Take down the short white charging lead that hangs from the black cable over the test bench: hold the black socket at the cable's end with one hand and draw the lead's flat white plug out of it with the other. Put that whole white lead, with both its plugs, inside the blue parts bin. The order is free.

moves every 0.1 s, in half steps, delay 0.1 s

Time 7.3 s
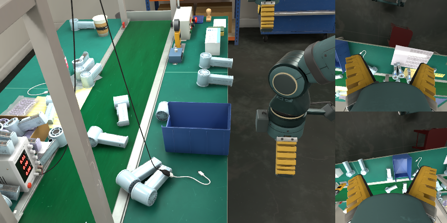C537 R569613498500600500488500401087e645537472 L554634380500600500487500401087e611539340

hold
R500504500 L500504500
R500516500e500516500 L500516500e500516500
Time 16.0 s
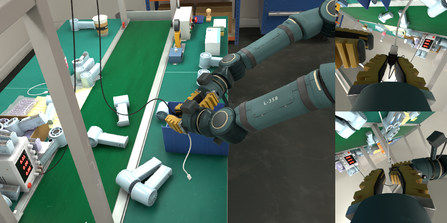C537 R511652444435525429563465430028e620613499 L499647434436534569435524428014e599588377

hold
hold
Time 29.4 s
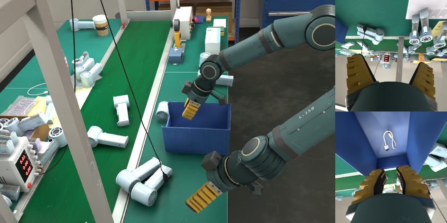C537 R508683489457590506485500401026e600600461 L511662383435571527462500407085e609574367

R572430489496500472540
R578436489496500464525
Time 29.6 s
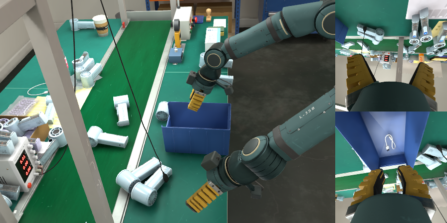C537 R515675488462592505485499401041e605593460 L511662383435571527462500407085e609574367

R578444489495500462516
R574450489496500464500
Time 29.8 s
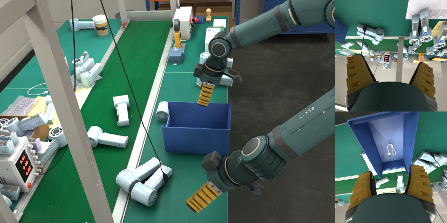C537 R523667487474596504485500401067e609587458 L511661383435571527462500407085e609574367

R560460491495500470506
R543470496498500480500
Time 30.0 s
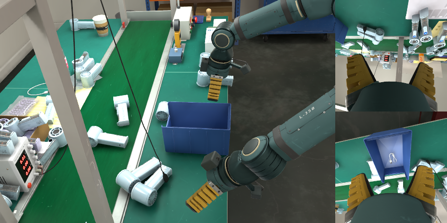C537 R531662485486599502485500401082e612583457 L511662383435571527462500407085e609574367

R522486498499500488500
R508496498
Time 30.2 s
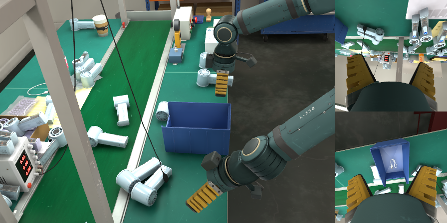C537 R536658485493600501485500401087e614581457 L511661383435571527462500407085e609574367

hold
hold
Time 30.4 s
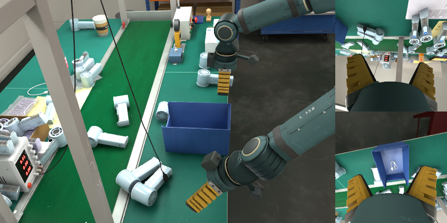C537 R537658484496600500485500401087e614580456 L511662383435571527462500407085e609574367

hold
hold
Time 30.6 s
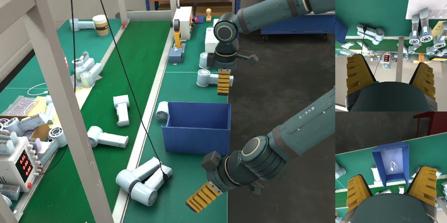C537 R537658484496600500485500401087e614581456 L511661383435571526462500407085e609574367

hold
hold
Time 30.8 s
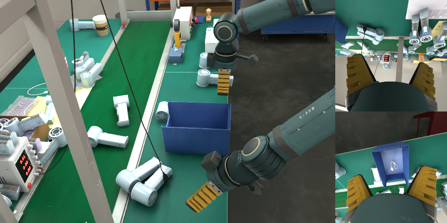C537 R537658484496600500485500401087e614581456 L511661383435571527462500407085e609574367

hold
hold
